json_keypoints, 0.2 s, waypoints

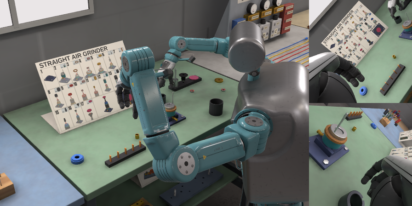R 557 -248 63, 1 -1 -100, 44 90 0, 40, tips 15 8 117, 16 85 118, 6 43 74. L 491 329 291, 0 -1 -100, -71 71 0, 56, tips 15 -12 124, 21 -82 125, 4 -83 125. Base. Camera 101 1268 861, 28 -83 -48, -95 -31 -1
{"right": {"points": [555.8, -247.7, 182.6, 543.3, -275.6, 62.7, 569.8, -221.2, 62.5], "thumb": [15.3, 8.5, 116.8], "index": [15.5, 84.7, 117.6], "middle": [6.2, 43.2, 73.8]}, "left": {"points": [491.1, 329.4, 410.7, 464.1, 355.4, 290.6, 517.6, 301.8, 290.9], "thumb": [15.4, -11.7, 124.3], "index": [21.0, -82.3, 125.2], "middle": [4.2, -82.6, 125.4]}, "base": [0.0, 0.0, 0.000]}

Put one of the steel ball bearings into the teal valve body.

{"right": {"points": [555.5, -247.9, 182.9, 543.1, -275.3, 63.0, 569.1, -221.9, 62.8], "thumb": [14.7, 10.0, 116.9], "index": [16.0, 84.0, 117.7], "middle": [6.2, 43.3, 73.0]}, "left": {"points": [490.5, 328.7, 410.5, 463.6, 354.9, 290.4, 517.2, 301.2, 290.6], "thumb": [15.5, -11.5, 124.3], "index": [21.0, -82.5, 125.2], "middle": [4.3, -82.8, 124.9]}, "base": [0.0, -0.3, -0.111]}
